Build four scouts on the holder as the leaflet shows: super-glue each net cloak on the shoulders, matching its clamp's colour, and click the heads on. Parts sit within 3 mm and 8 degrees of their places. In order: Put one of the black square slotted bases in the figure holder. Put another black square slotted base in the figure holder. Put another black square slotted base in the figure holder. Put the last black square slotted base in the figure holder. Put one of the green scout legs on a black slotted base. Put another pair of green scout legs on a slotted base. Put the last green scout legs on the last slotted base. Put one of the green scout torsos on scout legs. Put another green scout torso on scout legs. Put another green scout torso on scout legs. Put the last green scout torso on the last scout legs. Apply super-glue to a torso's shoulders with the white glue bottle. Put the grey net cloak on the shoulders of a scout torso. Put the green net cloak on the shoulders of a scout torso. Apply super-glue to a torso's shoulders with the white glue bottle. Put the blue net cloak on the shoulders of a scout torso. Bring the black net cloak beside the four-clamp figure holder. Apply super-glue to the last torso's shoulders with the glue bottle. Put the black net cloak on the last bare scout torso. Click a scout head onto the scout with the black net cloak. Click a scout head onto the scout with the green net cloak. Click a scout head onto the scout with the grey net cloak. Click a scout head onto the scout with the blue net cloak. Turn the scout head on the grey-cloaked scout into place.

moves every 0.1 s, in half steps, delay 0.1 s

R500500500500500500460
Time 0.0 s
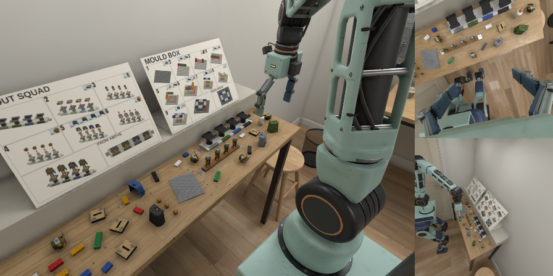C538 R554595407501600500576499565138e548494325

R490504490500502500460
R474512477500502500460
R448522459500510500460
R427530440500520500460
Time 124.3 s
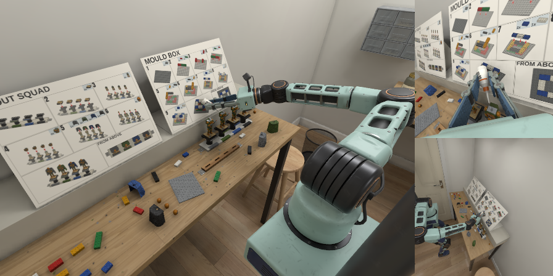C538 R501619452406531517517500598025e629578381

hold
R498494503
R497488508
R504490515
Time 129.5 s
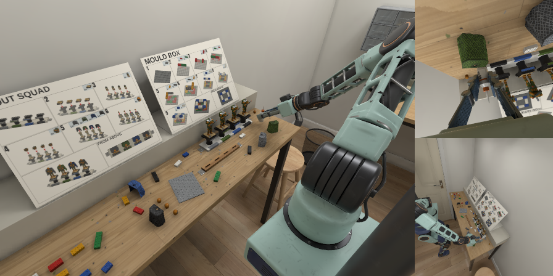C538 R566646475444564553431500427025e614537379

R500520500
R500514500
R500510500
hold
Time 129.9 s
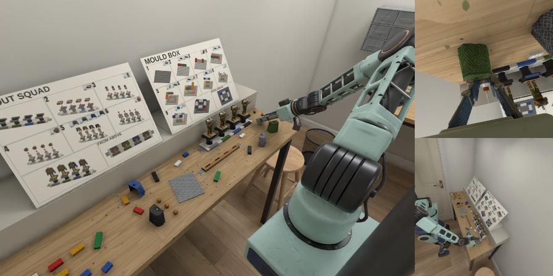C538 R566651475445564553431500428025e616541380

R500502500
hold
hold
R500502500500500500517
hold
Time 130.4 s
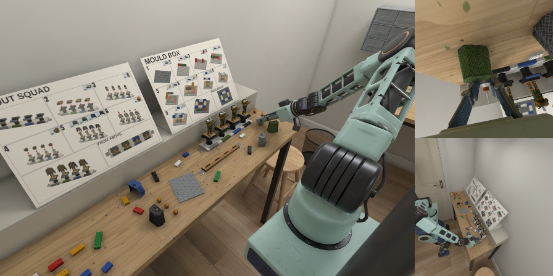C538 R566651475445564553431500428025e617542380

hold
hold
hold
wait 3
R506494495
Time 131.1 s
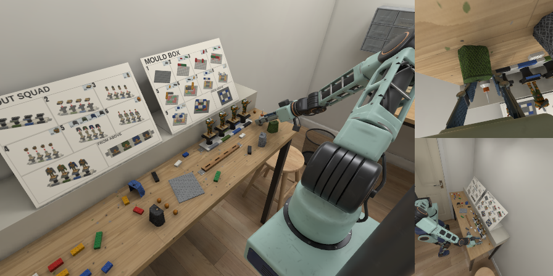C538 R566652475445564553431500428042e617542380

R511486488
R518478481
R522470476498498499520
R525452468496498495500
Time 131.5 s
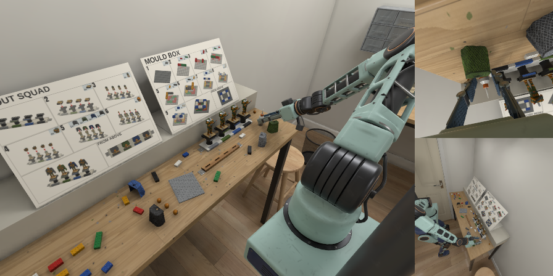C538 R569648472445564553430500428042e617539377

R523436457494496488500
R529430435489492478500
R535432415485490473500
R537430404482490470500
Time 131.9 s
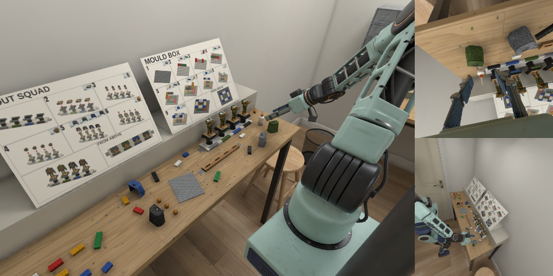C538 R575634461451573547433504425062e608522369

R530430404480488469500
R509424416481488472500
R490418430479488474500
R462416454479488474500
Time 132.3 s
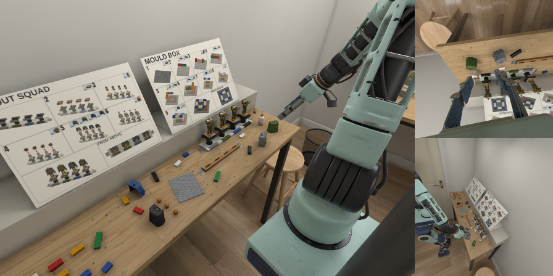C538 R580618441465587534440508420062e587502355

R438426481479488474500
R428458501482488477500
R432500511482490480500
R446554511482490480500e492520560
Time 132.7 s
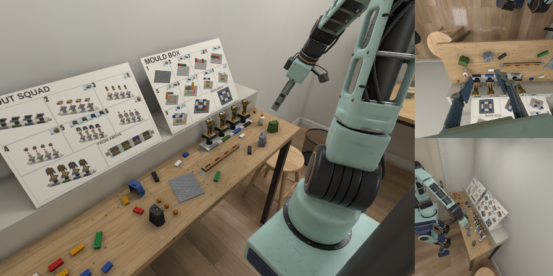C538 R567606438480596520448507415062e572496347

R459594510482488477500e493532583
R475614507480488476500e487544596
R487614505482488477500
R494590501489492485500
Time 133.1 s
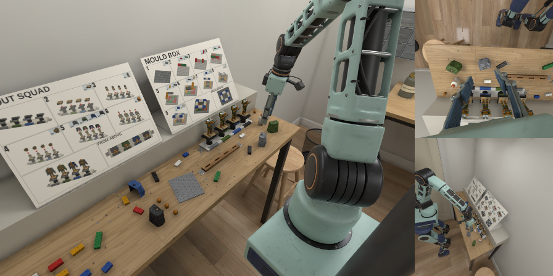C538 R560623440493600506456502410062e569503364

R498562499
R500530497
R501508498500500500500
R500500500
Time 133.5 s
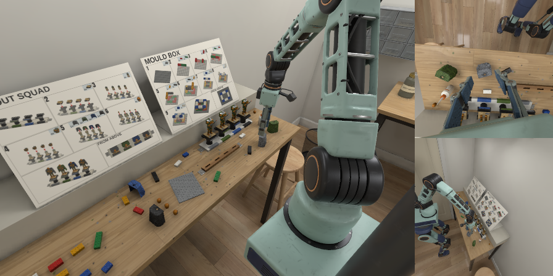C538 R559637440500600500459500409062e567509374

hold
R500502500
R500514497
R501528496
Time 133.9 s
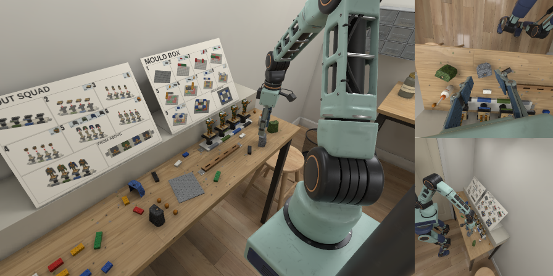C538 R559637440500600500459500409062e567510374

R501534498
R500534500
R500526500
R500516500
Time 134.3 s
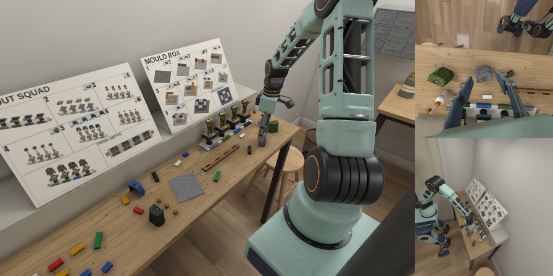C538 R559644440500600500459500409062e567512378

R500508500
R500506500
hold
hold
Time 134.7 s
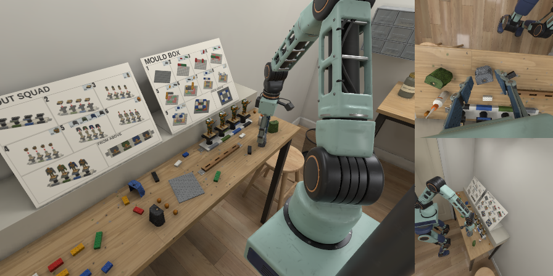C538 R559646440500600500459500409062e567513379

R500500500500500500476
hold
hold
hold
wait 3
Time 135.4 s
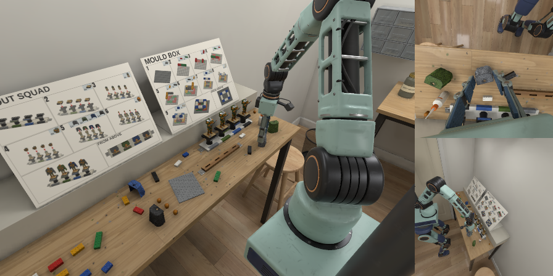C538 R559647440500600500459500409046e566514379

hold
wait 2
R500490500500500500490
R498480499500498500500
R490470493500486500500
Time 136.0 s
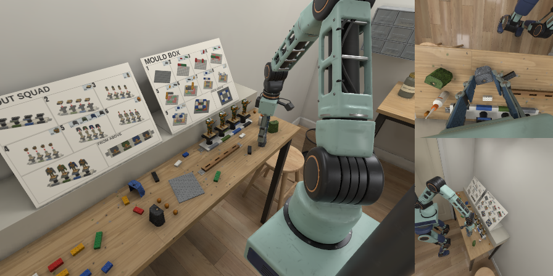C538 R559646440500600500459500409045e566513378

R480462486500472500500
R472456481500452500500e507476469
R466454479500434500500e511478466
R462454481500426500500e507480469
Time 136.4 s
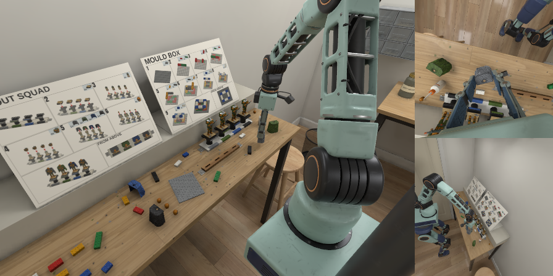C538 R556638437500600500479500402045e567509373

R459456479500426500500e504482473
R457458482500426500500
R456460486499428502500
R452462491497426500500
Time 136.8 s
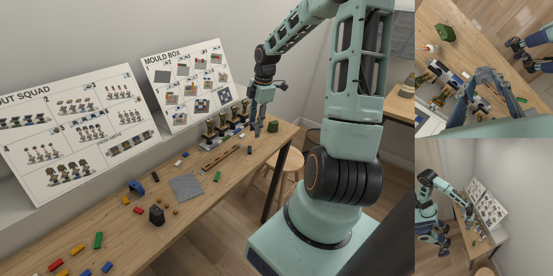C538 R547628433500600501535501406045e568504366

R450462495500426500500
R446464497500426500500
R447464499500426500500
R447468502499428502500e504506508
